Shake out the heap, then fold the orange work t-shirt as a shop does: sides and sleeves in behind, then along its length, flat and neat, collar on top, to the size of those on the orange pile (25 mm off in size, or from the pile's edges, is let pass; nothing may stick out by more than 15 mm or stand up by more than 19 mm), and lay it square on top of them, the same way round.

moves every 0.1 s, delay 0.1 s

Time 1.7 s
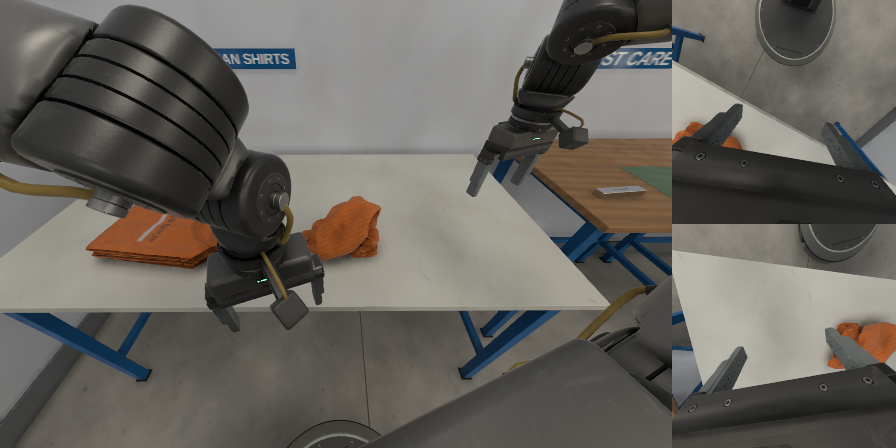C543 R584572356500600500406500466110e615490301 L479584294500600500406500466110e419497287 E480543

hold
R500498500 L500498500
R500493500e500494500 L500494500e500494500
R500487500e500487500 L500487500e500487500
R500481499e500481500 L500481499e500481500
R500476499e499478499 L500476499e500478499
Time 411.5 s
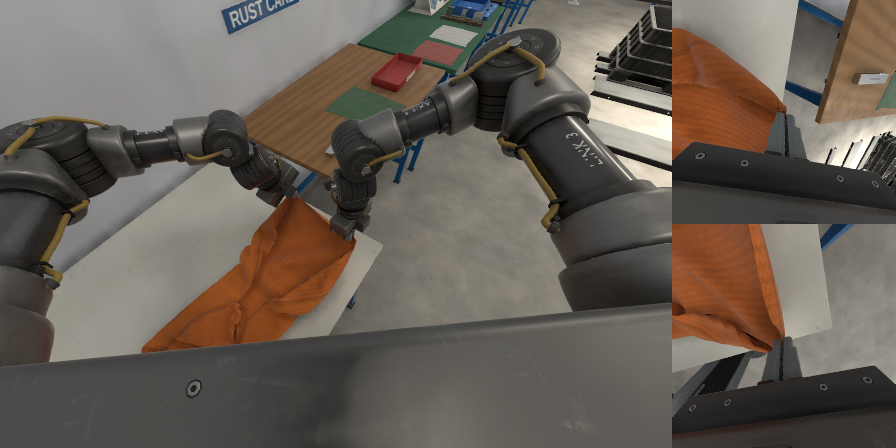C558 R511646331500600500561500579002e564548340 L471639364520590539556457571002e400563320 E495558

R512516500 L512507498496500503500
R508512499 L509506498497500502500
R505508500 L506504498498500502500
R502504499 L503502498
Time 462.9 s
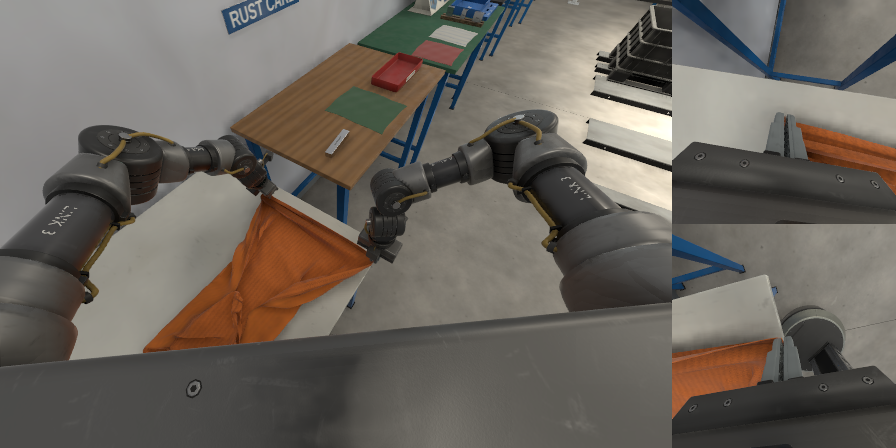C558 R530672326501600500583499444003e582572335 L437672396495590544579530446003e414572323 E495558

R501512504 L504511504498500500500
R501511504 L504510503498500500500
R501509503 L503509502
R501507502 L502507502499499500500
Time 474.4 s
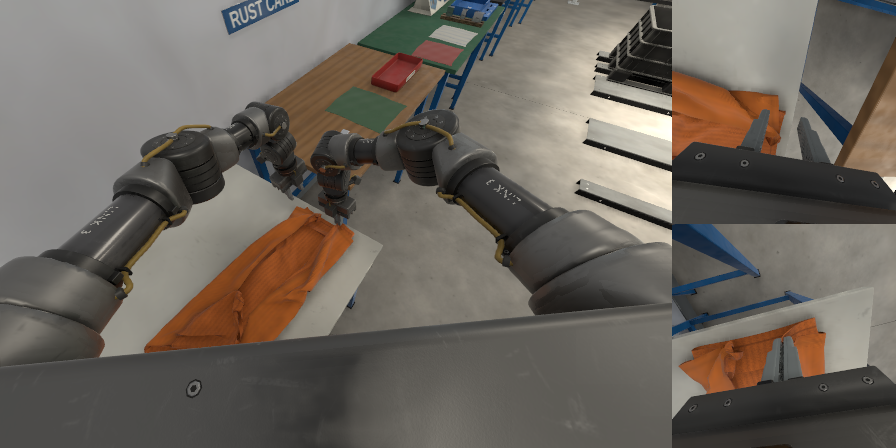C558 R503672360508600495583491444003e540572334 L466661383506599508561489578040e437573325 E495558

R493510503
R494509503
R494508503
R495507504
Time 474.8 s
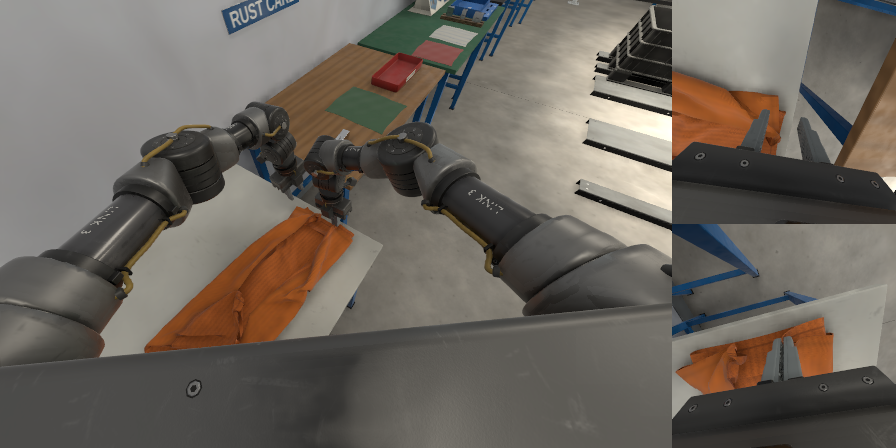C558 R500676362509599494583490445003e533576330 L466661383506599508561489578040e437573325 E495558

R495505502
R497503502
R498501501
hold
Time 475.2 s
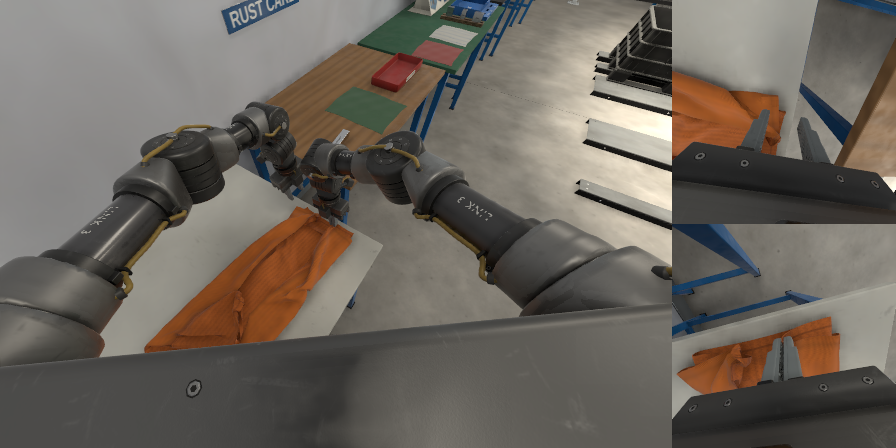C558 R499678362509599494583490445003e529577328 L466661383506599508561489578040e437573325 E495558

hold
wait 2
R500500500500500500504
hold
R500500500500500500509
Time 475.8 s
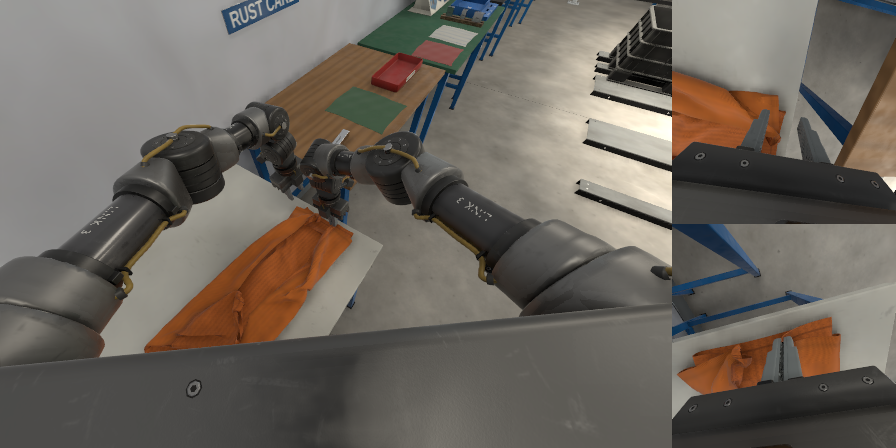C558 R499678362509599494583490445003e529577328 L466661383506599508561489578040e437573325 E495558

hold
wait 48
R500500499500500500511
hold
hold
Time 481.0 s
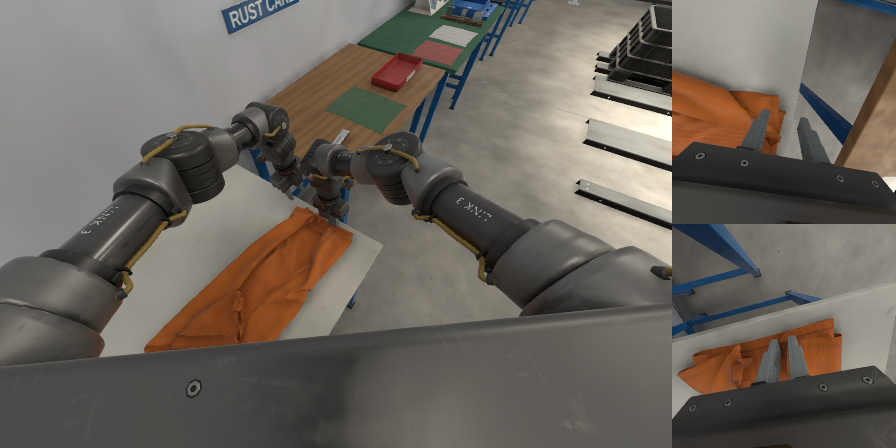C558 R498678362509599494583490445019e529577328 L466661383506599508561489578040e437573325 E495558

hold
R500499500500500500511
hold
hold
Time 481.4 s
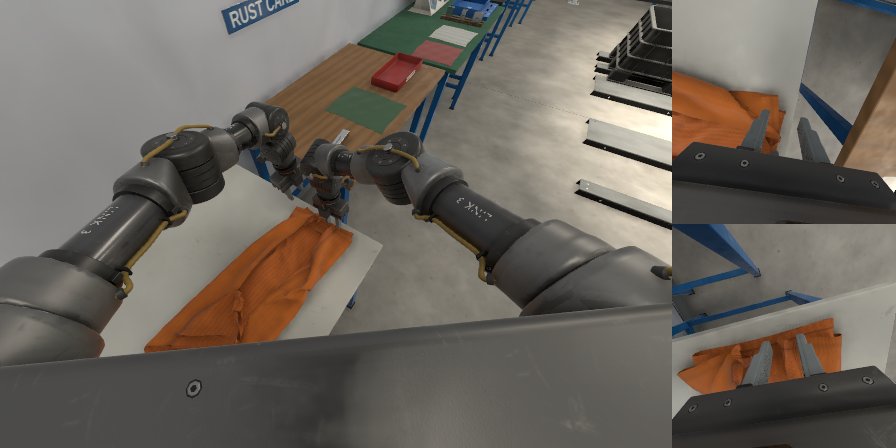C558 R498678362509599494583490445035e529577328 L466661383506599508561489578040e437573325 E495558

hold
R500498500
R501495500
R501490501500500500503
R501485502
R501482502
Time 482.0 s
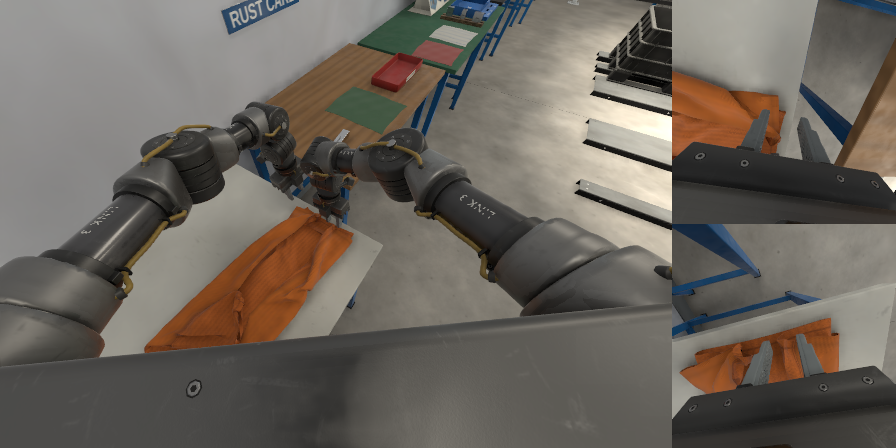C558 R499675363509599494583490445036e531574330 L466661383506599508561489578040e437573325 E495558

R502482502
R501484501500498500496 L500500499500500500497
R500488500500493501500
R502491498500488501493 L500501499500500500497
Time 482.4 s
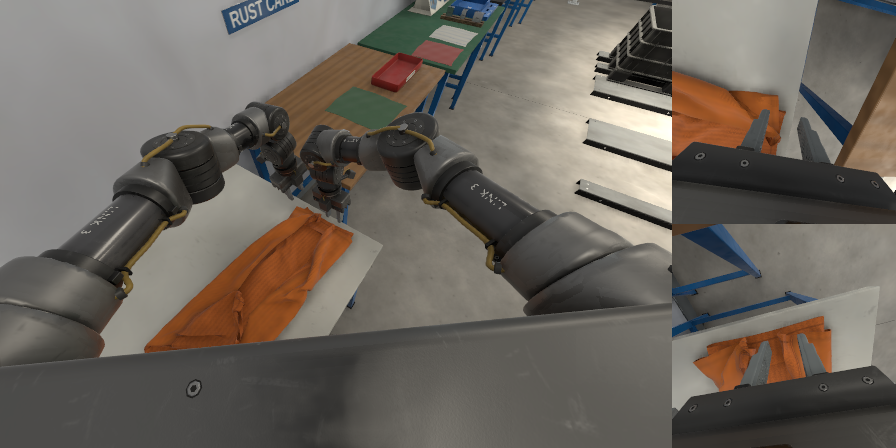C558 R499668363509599495584490446038e534569332 L466661383506599508561489578037e436573325 E495558

R503493496500485502500
R504493495500484502497 L500501499500500500497
R506494494501484503500e518487509 L499501498
R507494492501483503497 L499502497500500500497
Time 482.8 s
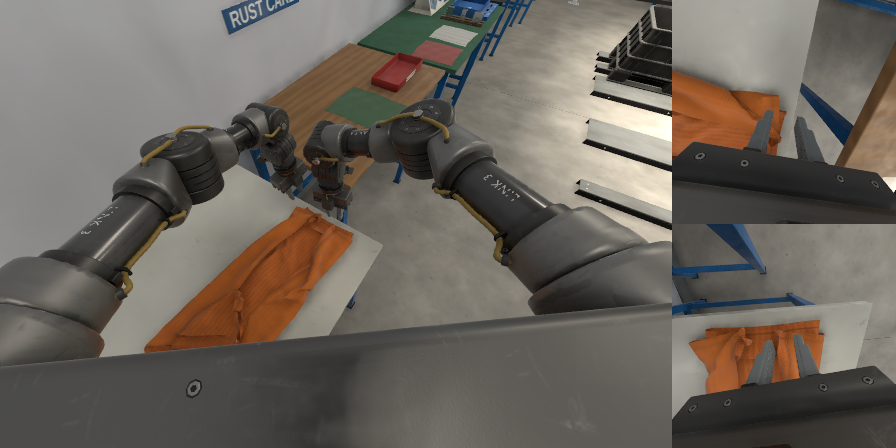C558 R500665362507600497593492465028e541565335 L466661382506599508561489578031e436574325 E495558

R508495491500483502500 L499502497
R507495490500484502497 L500502497500500500497
R507496490500484502500 L499502497
R508497490500484503497 L499502497500500500497
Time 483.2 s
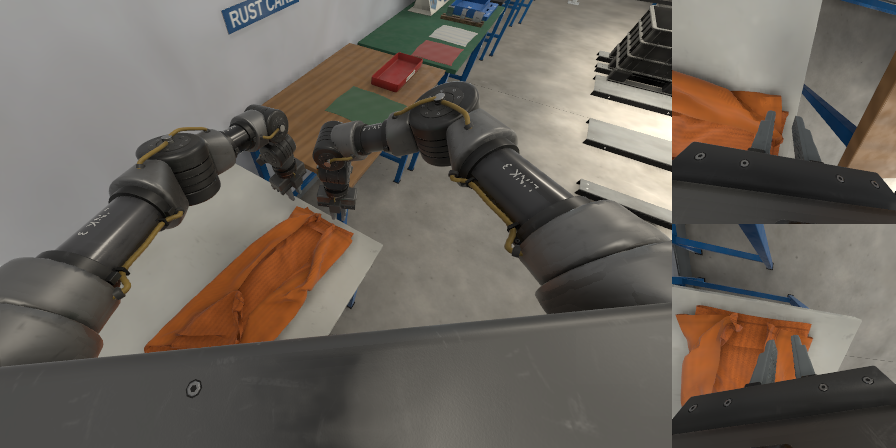C558 R504663358504600499599496488022e548560338 L465662381506599508561490578025e434574325 E495558

R507498490500484502500 L499502497
R506498491500484502497 L499503498500500500496
R506499492500483502500 L499503498
R506500492500483501497 L499502498
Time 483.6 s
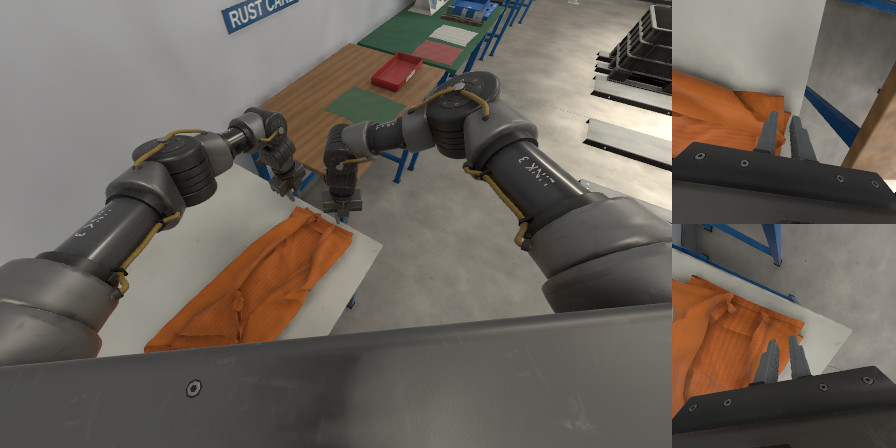C558 R506662354501600500599499511016e554558339 L465663380506599508561490578018e432575325 E495558

R505500492500484501500 L500502498
R504500492500485500500 L500502498500500500494
R504501492500484500500 L500503497
R504503492500484500496 L499502498
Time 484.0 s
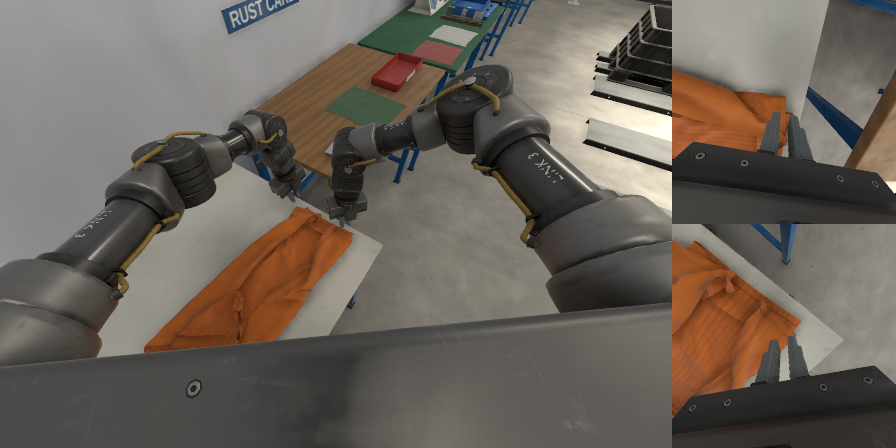C558 R508662351500600500594500534013e556556339 L465664380506599508561490578012e431576325 E495558

R504503492500484500500 L499502498
R504503492500484500500 L499502498500500500496
R504504492500484500500 L499503498
R504504492500484500500 L499503498
